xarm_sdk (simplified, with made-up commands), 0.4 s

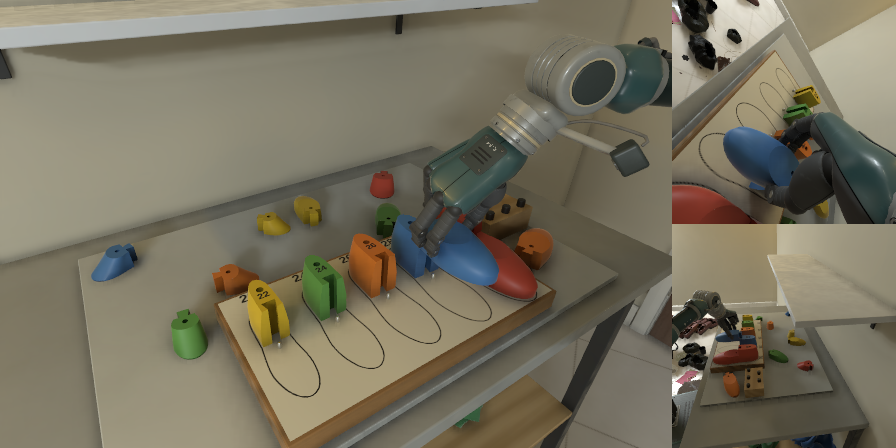R 397 -175 929, 30 -13 -95, 20 98 -7, 46, tips 15 16 124, 24 78 125, 6 75 125, -10 43 56, -22 42 51. Base. Camera 167 221 1226, 63 -56 -54, -67 -74 -1
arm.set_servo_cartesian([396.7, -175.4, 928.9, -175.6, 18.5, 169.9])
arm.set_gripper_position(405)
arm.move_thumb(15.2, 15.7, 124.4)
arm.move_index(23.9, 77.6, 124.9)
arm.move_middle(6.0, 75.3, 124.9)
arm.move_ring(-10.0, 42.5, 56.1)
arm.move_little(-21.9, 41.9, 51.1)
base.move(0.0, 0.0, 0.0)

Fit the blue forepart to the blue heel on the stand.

arm.set_servo_cartesian([396.3, -177.4, 928.0, -176.8, 18.4, 170.0])
arm.set_gripper_position(274)
arm.move_thumb(17.4, 47.6, 116.1)
arm.move_index(22.7, 62.1, 122.0)
arm.move_middle(5.5, 58.8, 120.0)
arm.move_ring(-10.1, 42.8, 56.0)
arm.move_little(-21.3, 41.6, 51.2)
base.move(-0.1, 0.0, 0.0)
